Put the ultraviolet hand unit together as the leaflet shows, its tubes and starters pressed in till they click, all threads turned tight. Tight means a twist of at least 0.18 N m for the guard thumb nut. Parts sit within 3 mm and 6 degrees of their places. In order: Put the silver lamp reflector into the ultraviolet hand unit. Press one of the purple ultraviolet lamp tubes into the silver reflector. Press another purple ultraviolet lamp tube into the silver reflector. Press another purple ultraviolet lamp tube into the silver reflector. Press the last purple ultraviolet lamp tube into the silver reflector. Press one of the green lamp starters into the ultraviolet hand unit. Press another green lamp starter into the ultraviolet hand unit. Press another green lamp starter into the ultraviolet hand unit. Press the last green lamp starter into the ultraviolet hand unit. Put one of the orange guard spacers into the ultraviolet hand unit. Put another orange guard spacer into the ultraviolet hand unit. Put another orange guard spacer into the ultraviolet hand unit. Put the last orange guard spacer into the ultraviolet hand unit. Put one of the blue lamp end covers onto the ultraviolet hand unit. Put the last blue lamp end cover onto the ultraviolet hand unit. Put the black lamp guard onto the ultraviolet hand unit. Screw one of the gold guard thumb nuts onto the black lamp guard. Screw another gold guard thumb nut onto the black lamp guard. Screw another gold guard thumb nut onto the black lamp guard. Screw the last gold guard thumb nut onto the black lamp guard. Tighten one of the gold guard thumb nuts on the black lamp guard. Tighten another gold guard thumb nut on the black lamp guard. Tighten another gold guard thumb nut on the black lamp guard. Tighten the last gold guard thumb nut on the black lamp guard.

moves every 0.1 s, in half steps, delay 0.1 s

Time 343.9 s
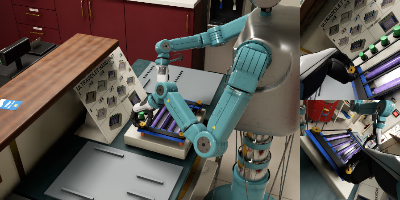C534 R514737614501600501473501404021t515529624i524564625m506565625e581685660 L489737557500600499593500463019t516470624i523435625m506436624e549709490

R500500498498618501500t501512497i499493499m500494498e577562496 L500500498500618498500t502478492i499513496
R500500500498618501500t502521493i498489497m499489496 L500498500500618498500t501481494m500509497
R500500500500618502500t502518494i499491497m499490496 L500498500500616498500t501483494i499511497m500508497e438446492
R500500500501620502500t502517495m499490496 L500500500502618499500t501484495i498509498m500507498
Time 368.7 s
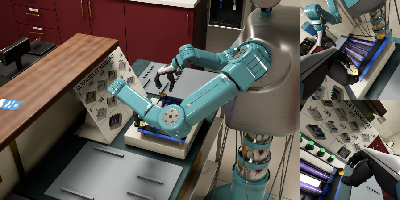C534 R516728616500600500415500552045t515517624i524577625m506577625e595707639 L488728553500600500439500421043t517481624i524424625m507423625e518681485

R557480563500416500500 L493480418500416500500t499502500
R555482564500416500500 L491480418502416500500
R555482564499416498500 L491482418502416500500
R551482561499420498500 L492482422500420500500
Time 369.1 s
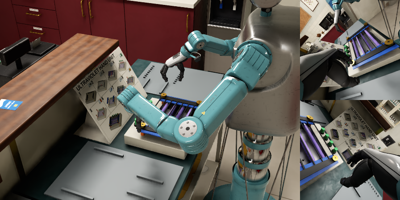C534 R527723629499600501400499499050t515514624i524579625m506579625e611700663 L487723537500600500492500400049t515485624i524421625m507421625e530676461

R544482556498430500500 L494484431500428498500
R533486543498446500500 L496488448500446498500
R517494523498472500500 L496494472500472500500
hold
